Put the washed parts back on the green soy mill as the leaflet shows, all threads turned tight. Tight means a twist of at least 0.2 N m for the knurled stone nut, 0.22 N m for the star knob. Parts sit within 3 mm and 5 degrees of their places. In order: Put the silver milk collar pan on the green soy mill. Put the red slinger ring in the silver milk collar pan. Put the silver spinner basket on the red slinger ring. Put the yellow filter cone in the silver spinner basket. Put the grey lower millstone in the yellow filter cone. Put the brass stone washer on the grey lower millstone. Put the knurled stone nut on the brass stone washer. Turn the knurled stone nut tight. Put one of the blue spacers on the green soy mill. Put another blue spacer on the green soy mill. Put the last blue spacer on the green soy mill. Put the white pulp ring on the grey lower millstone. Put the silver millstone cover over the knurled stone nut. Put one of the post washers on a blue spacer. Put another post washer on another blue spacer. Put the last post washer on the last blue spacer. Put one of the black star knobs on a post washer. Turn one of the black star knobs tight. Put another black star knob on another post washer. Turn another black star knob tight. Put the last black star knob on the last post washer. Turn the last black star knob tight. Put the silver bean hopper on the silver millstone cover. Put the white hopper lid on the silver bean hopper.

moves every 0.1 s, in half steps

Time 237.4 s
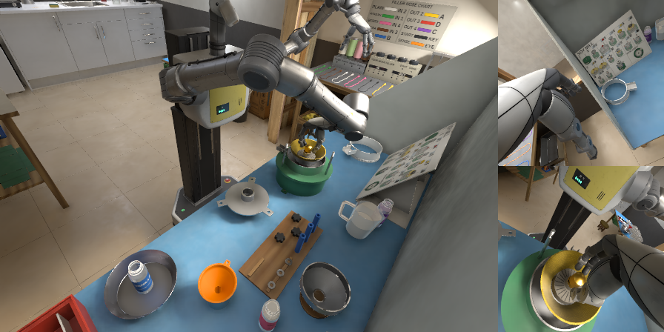C540 R568629433500600501428500570034t514526634i526576635m507576635r489544571e513546399 L628568547500600500426500567104t509510633i525388635m507387635r489387631e574578617

R496498502498388502500e552510578
R496498502498386502500
R496496502498386502500
R496496502498388500500e514474558
R496498500498388500500
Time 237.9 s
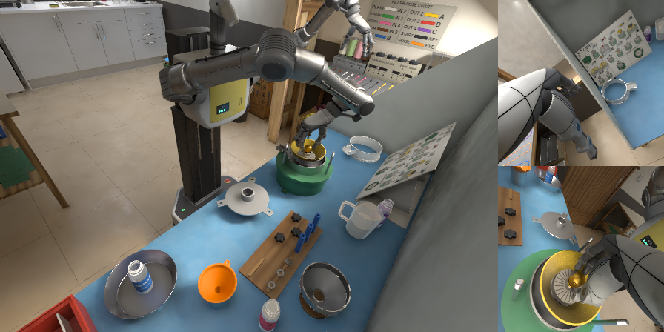C540 R568629434500600500404500472034t514526634i526576635m507576635r489544571e521543415 L628568547500600500426500567104t509510633i525388635m507387635r489387631e574577617

R496496500498386500500
R498496500498386500500e481452524
R498496498498386500500
R498496500500388500500
R498496500500388500500e460458480
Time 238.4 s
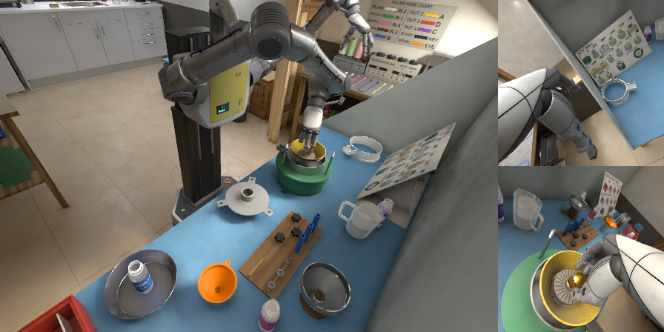C540 R568629433500600500478500403034t514526634i526576635m507576635r489544571e515531418 L628568547500600500426500567104t509510633i525388635m507387635r489387631e574577617

R498498500500392500500
R498496502500410500500
R498496502500436498500t500501500i500499500m500498500
R498498500500466498500t501504500i500496500m500495500
Rm500495500
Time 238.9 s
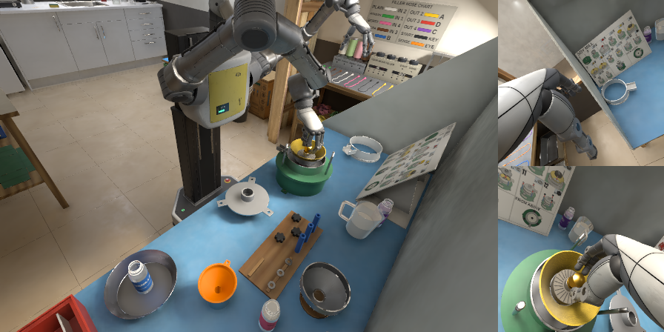C540 R568629433500600500547500412031t515527634i526574635m507574635r489544571e505525410 L628568547500600500426500567104t509510633i525388635m507387635r489387631e574577617

Rt501504500i500496500m500495500
R496498502500500500500t500499500i500496500m500495500
Ri500496500m500495500
Ri500496500m500495500
Ri500496500m500500499
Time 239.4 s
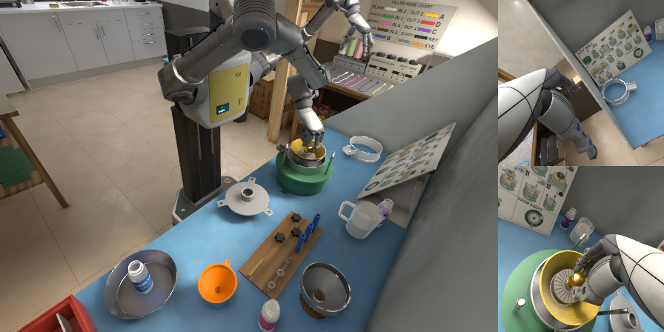C540 R568629433500600500547500412024t515528634i526568635m507567636r489544571e505525410 L628568547500600500426500567104t509510633i525388635m507387635r489387631e574577617

Ri500495500m500500499
Rt500506499i499498499m500496498
Rt502518496i498493498m499490497r500500497
Rt503528491i497487495m499485494
R498498500500504500500t502527491i498486495r500500497
R498498500500524500500t501520493i498489496m500489495r500500497
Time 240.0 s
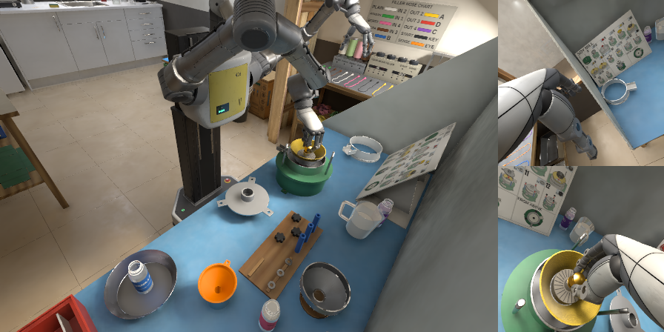C540 R568629433500600500546500411018t515531634i526566635m507565635r489544568e505525410 L628568547500600500426500567104t509510633i525388635m507387635r489387631e574577617

R496498500500550500500t501520494r500500497e529508533
R496498500500580500500t501521493m499489495r500500497
R498498500500602500500t502525491i498488495m499487494r500501497
R498498500500610500500t502528490i498487495m499486494r500501497
R496498500500614500500t502529489i498486495m499485493r500501497e542548525
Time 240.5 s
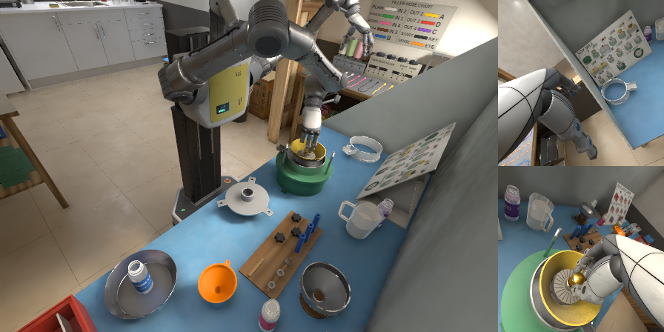C540 R568629433500600500471500404018t515531634i525566635m507564635r489545564e515532418 L628568547500600500426500567104t509510633i525388635m507387635r489387631e574577617

R496498500500614500500t502529489r500501497
R498496502500614500500t502529489
R498498500500614500500t502529489r500501499
R496498500500614498500t502528489e512544467
R496498500500612498500t501528489
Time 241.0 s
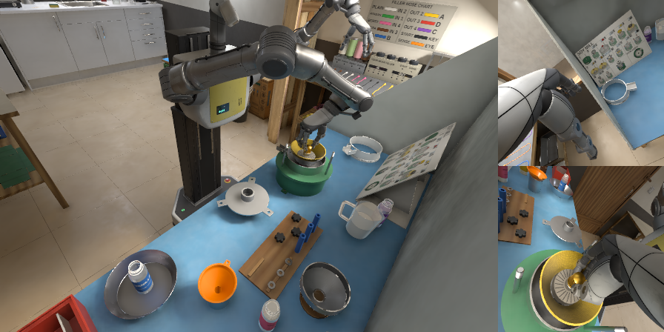C540 R568629434500600499402500480017t516532633i526566635m506564635r489546561e521544415 L628568547500600500426500567104t509510633i525388635m507387635r489387631e574577617

R496498500502614498500t501528489
R496496498502614498500t501528489e475514437
R496496498502614498500t501528489
R496496500502614498500t501528489
R496496500502614498500t501528489e437476433
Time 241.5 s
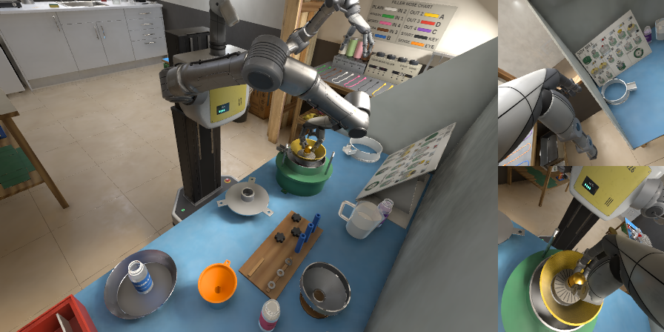C540 R568629434499600499435500576017t515532633i526566635m506564635r489546561e512546398 L628568547500600500426500567104t509510633i525388635m507387635r489387631e574577617

R496496500500614498500t501529489
R496496500500614498500t501529489
R496496500500614496500t501529489
R496496500500614496500t500529489e428452474
R496496500500614498500t500529489
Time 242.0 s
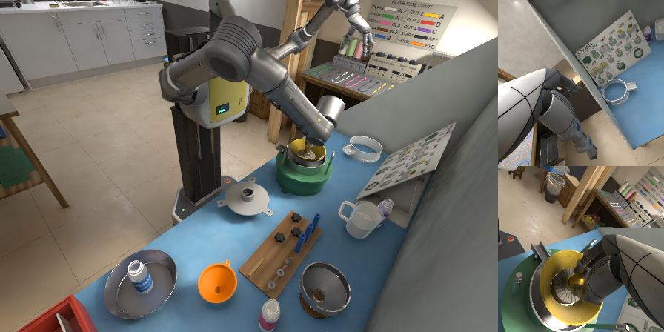C540 R568629434499600500537500593017t515531634i526565635m506563635r489546561e492534386 L628568547500600500426500567104t509510633i525388635m507387635r489387631e574578617

R496496500500614498500t500529489
R496496500498614498500t500529489
R496496502498614498500t500529489
R496496502498614498500t500529489
R496496502496614498500t500529488i498487495
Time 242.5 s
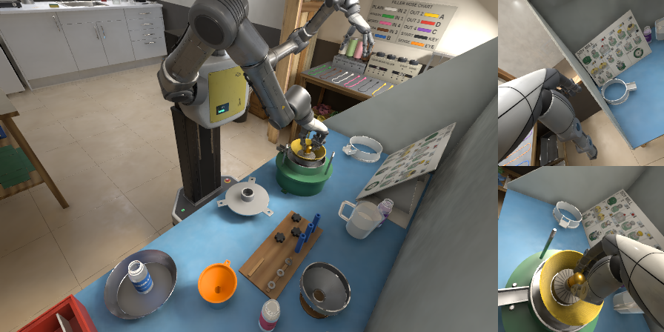C540 R568630433500600502599500512017t515531634i526565635m506563635r489546561e487520396 L628568547500600500426500567104t509510633i525388635m507387635r489387631e574578617

R498494502496614500500t500529488e545460601
R498496502496614500500t500530489e551482586
R496496502496614502500t500531489i498489496m500488494
R494496501496610502500t500531489
R496496504496588502500t500531489
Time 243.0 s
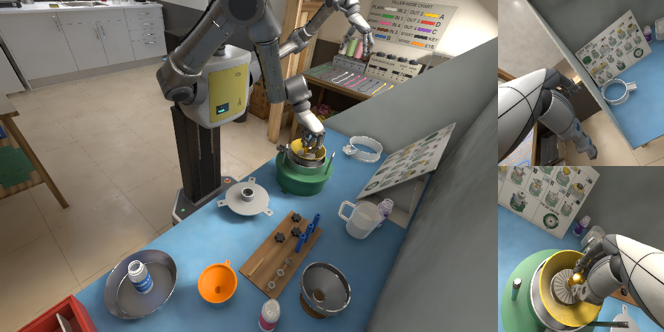C540 R568630433501600501558501419017t515531634i526565635m506563634r489546561e500513423 L628568547500600500426500567104t509510633i525388635m507387635r489387631e574577617

R496496504496564502500t499530489
R496496502498534500500t499529489i497487495m500486493
R498496502498510500500t499529489
Rt499529489
R498496502t499529489
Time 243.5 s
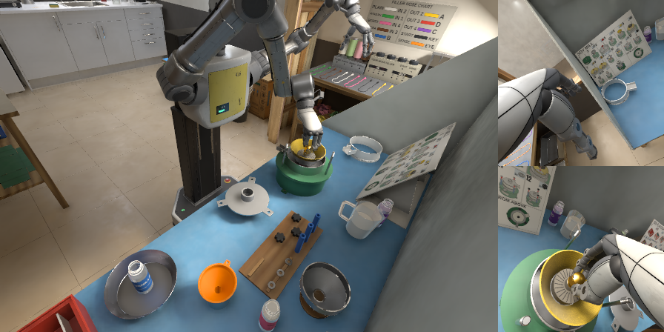C540 R568630433501600500531500405017t515531633i526565635m507564635r489546561e504514431 L628568547500600500426500567104t509510633i525388635m507387635r489387631e574577617

Rt498522493i498490497m499489495
Rt499508498i499497499m500496498
Rt500499500i500501500m500501500
hold
Rt500499500
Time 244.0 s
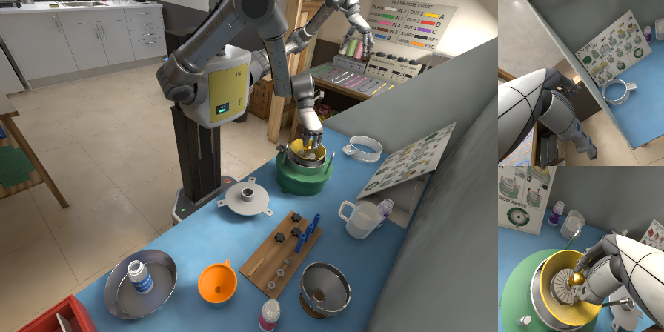C540 R568630433501600500531500405021t515529634i526568635m506566635r489546561e504514431 L628568547500600500426500567104t509510633i525388635m507387635r489387631e574577617

Ri500501500m500500499
R498498500500500500500t500498500i500502500m500502500
Rt499494500i500507500m500509500r500499503
Ri500507500m500511500r500499506
R496498500t500498500m500508500r500499506
R496498500500496500500t500501500m500502500r500499506
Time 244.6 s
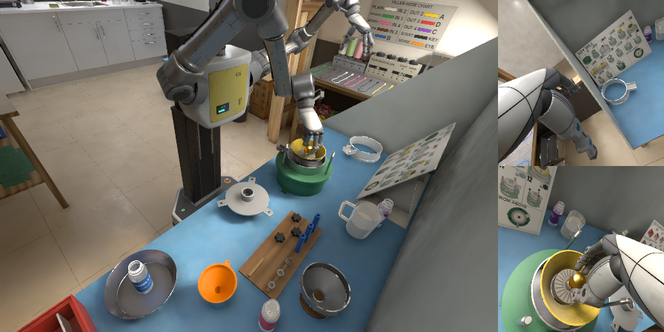C540 R568629433500600500531500405036t514524634i526575635m507577635r489545566e504514431 L628568547500600500426500567104t509510633i525388635m507387635r489387631e574577617

R496498500500476500500r500499505
R498498500500452500500
R498498498500422500500
R498498498502400500500
R496498500502390500500e448528368
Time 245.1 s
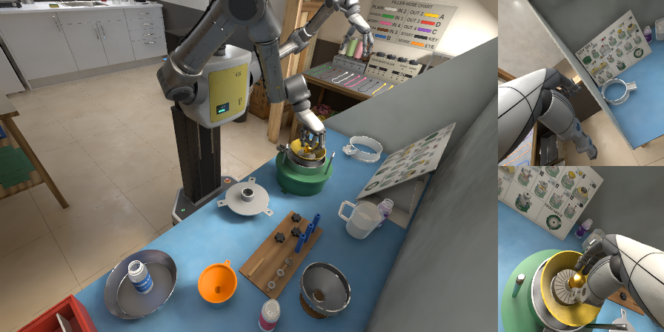C540 R568629433500600499576500435034t514525634i526575635m507576635r489544571e497514415 L628568547500600500426500567104t509510633i525388635m507387635r489387631e574577617

R496500500502386498500e445540371
R496500502502386498500
R496498502502386500500
R496498500502386500500
R498498498504388498500
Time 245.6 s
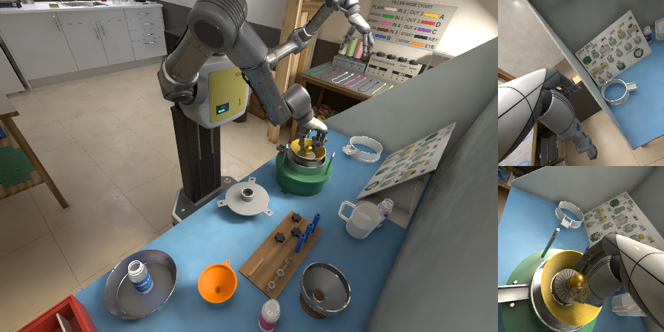C540 R568629434500600499593501536034t514525634i526575635m507576635r489544571e486523391 L628568547500600500426500567104t509510633i525388635m507387635r489387631e574577617

R498498498504388500500e523530488
R496498500502386500500
R496498500502388500500
R498496500502388500500e564568499
R496498498500388502500e572576506
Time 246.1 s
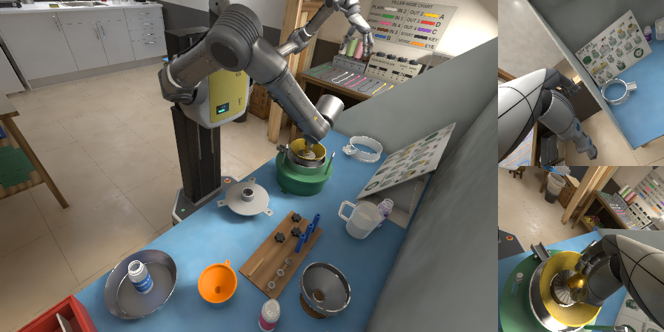C540 R568629434501600500515500599034t514525634i526575635m507576635r489544571e496534390 L628568547500600500426500567104t509510633i525388635m507387635r489387631e574578617

R496502496500388502500
R498500500500388502500
R498498502500388502500
R498496502498388502500e570528576
R496498502498386502500
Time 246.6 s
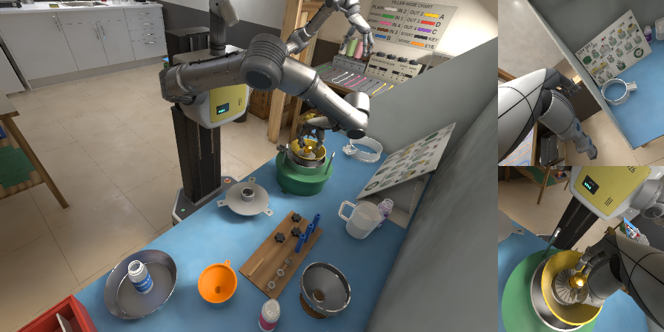C540 R568629433501600501421500562034t514525634i526575635m507576635r489544571e514546401 L628568547500600500426500567104t509510633i525388635m507387635r489387631e574578617

R496498502498386502500
R498498502498388502500e533494570
R498496502498388500500
R498496502498388500500e508468555
R498498500498388500500
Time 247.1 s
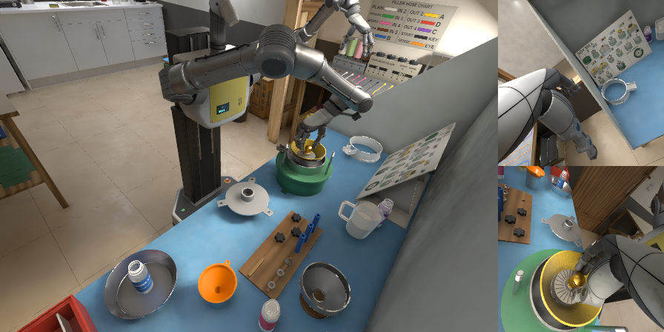C540 R568630433500600500408500462034t514525634i526575635m507576635r489544571e521542417 L628568547500600500426500567104t509510633i525388635m507387635r489387631e574577617

R498498500498386500500
R498496500498386500500e478452518
R498496502498390500500
R498496504498410500500
R498496502500436500500i500499500m500499500
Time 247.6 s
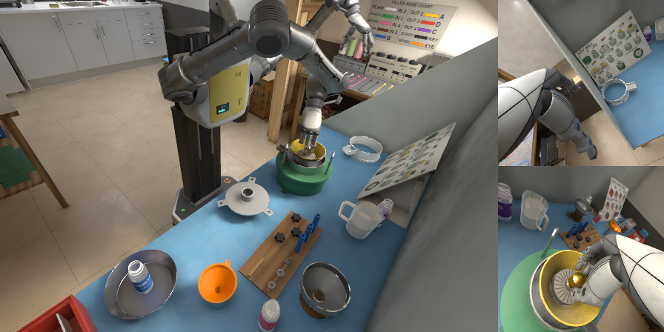C540 R568629433500600500482500402034t514525634i526575635m507576635r489544571e514530419 L628568547500600500426500567104t509510633i525388635m507387635r489387631e574577617

R500498500500466500500t501504500i500496500m500495500
hold
R498498502i500496500m500495500
Rt500503500i500496500m500495500
Rt500503500i500496500m500495500
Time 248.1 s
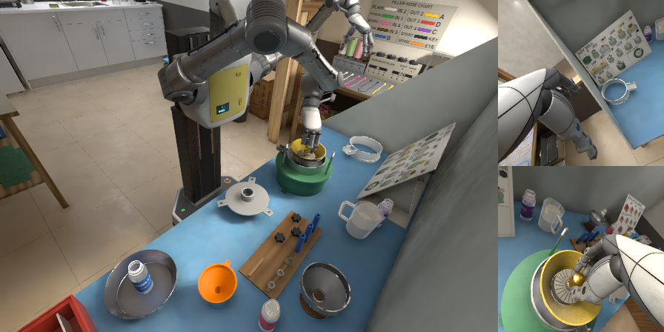C540 R568629433500600499497499400025t515529634i526570635m506569635r489544571e513528418 L628568547500600500426500567104t509510633i525388635m507387635r489387631e574577617

Rt500503500i500496500m500495500
Rt500498500i500496500m501500500
Ri500495500m500501500
Rt501507498i499498499m500496498
Rt502519495i498493497m499490496r500500498
Rt502520495i498492497m499490496r500500497
R496498500500502500500t502521494i499490497m499490496r500500497
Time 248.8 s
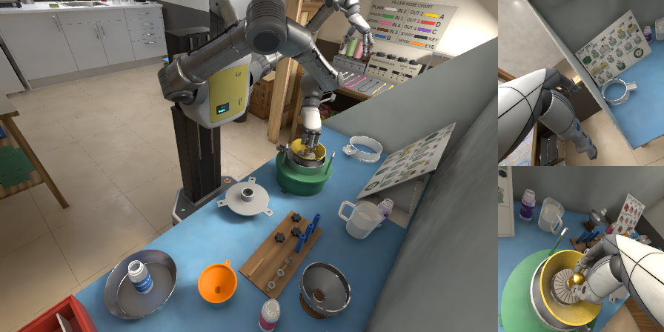C540 R568629433500600500497500400019t515531634i525566635m506566635r489544569e513528418 L628568547500600500426500567104t509510633i525388635m507387635r489387631e574577617

R496498500500522500500t502522493i499489496m500489495r500500497
R496498500500548498500t502523493i498489496m500488495r500500497e520518516
R496498500500576498500t502523492r500500497
R498498500500598500500t502527491i497488496m499487495r500501497
R498498500500606500500t502530489i498486495m499486494r500501497e532550503
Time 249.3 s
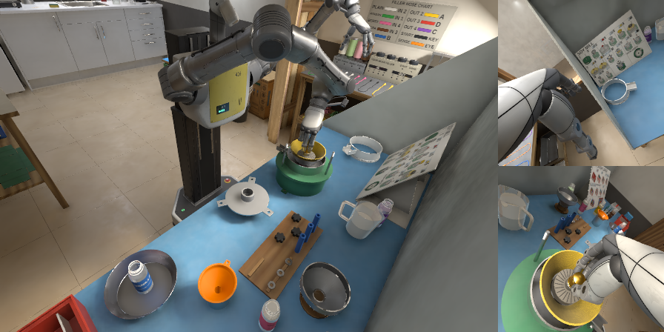C540 R568629433500600499446500416018t515532634i525566635m506566635r489544564e518535420 L628568547500600500426500567104t509510633i525388635m507387635r489387631e574577617

R496498500500608500500t502531488i498485494m500485493r500501497
R496498500500608500500t502530488r500501497
R496498500500608500500t502530488e508542465
R496498498500608498500t502530488m499485493r500501499
R496498498500608498500t502530488i496486495
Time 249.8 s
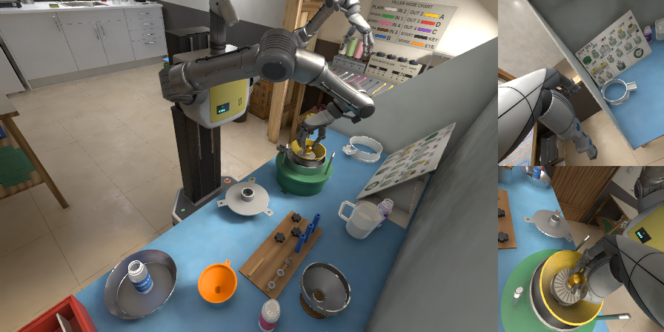C540 R568630434499600499400499503017t516532634i527565635m507566635r489546560e521545413 L628568547500600500426500567104t509510633i525388635m507387635r489387631e574577617

R496498498502608498500t502531488e472510441
R496498500502610498500t502530488
R496498500500610498500t502530488
R496498500500610498500t502531488
R496498500502610498500t502530488e434468441
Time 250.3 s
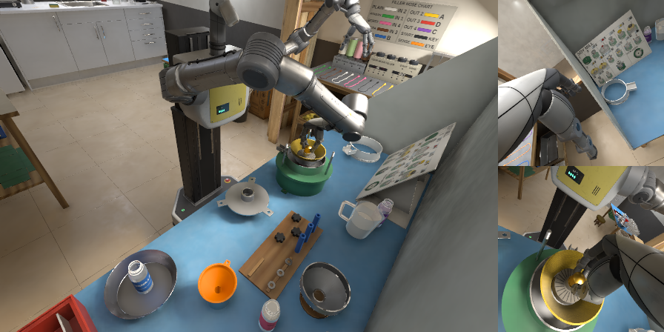C540 R568630434499600499451500587017t516532634i526565635m507566635r489546560e509544396 L628568547500600500426500567104t509510633i525388635m507387635r489387631e574578617

R496498500502608498500t502531488
R496498500500608498500t502531488
R496498500500608498500t502531488
R496498500500610498500t502531488
R496498502498610498500t502531488
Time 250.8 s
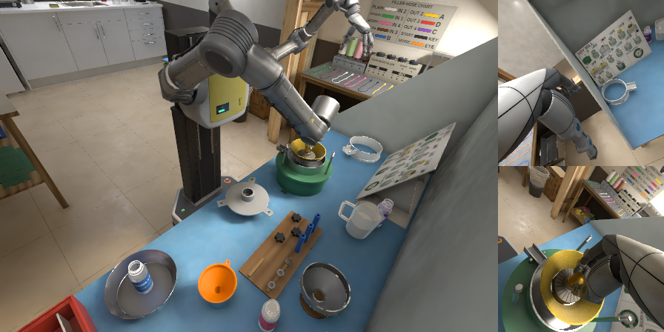C540 R568630434499600501549500587017t516532634i526565635m507566635r489546560e490532386 L628568547500600500426500567104t509510633i525388635m507387635r489387631e574577617

R496496502498608498500t502531488
R496496502498608498500t502531488
R496498502498608498500t502531488
R496496502498608498500t502531488
R498496502498610498500t501531488
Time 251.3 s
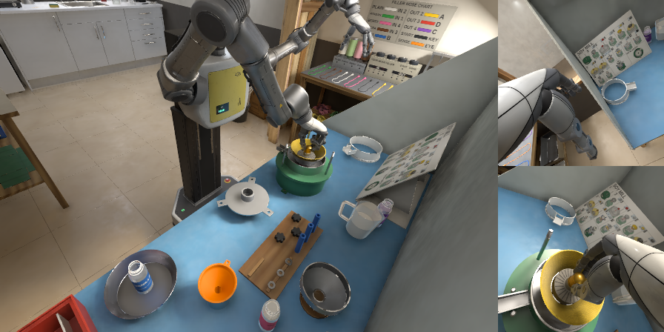C540 R568630433500600502600500503017t515532634i525565635m507565635r489546560e488519397 L628568547500600500426500567104t509510633i525388635m507387635r489387631e574577617

R498496502496610500500t501531488e548468598
R498496502496608502500t501532488i498487495m499486494e551478602
R496496500496604502500t501532487i498488495
R496496502496586500500t501532487
R496496502496562500500t501532487e531494582
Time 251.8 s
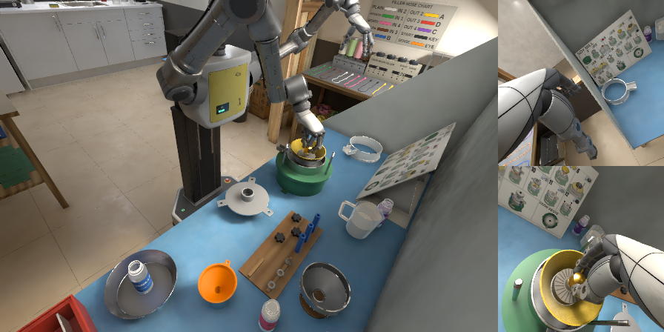C540 R568630433501600501559501420017t515531634i526564635m507565635r489546560e500513423 L628568547500600500426500567104t509510633i525388635m507387635r489387631e574577617

R496496502496532502500t501532488
R498496500498510502500t501531487
R498496500t501531487
Rt501531487
Rt500524492i498490497m500489496
Rt500508498i499497499m500496499
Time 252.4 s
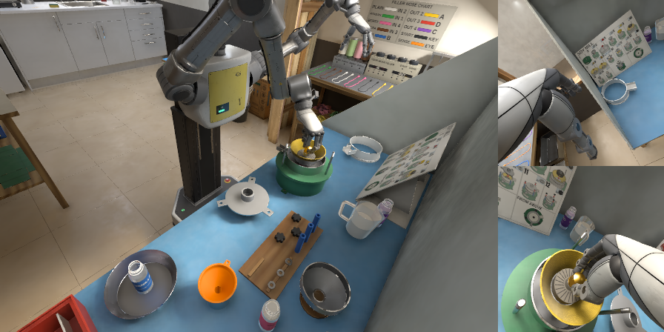C540 R568630433500600500547500412018t515531634i526565635m507566635r489546560e502512429 L628568547500600500426500567104t509510633i525388635m507387635r489387631e574577617

Rt500499500i500501500m499500500
Rm500500499
Ri500501500m500501500
Rt500500499i500501500
Rt500498500i500503500m500503500
Rt499495500i500508500m500509500r500499503
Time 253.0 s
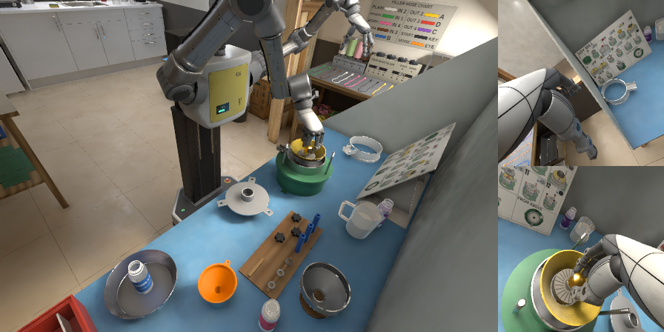C540 R568630433500600500547500412025t515528634i526569635m506569635r489546560e502512429 L628568547500600500426500567104t509510633i525388635m507387635r489387631e574577617

Rm500510499r500498506
Rt500498500m500506500r500497507
R496500500500496500500m500501500r500499506
R496500500500480500500t500501500r500500505
R498498500500460498500r500500503
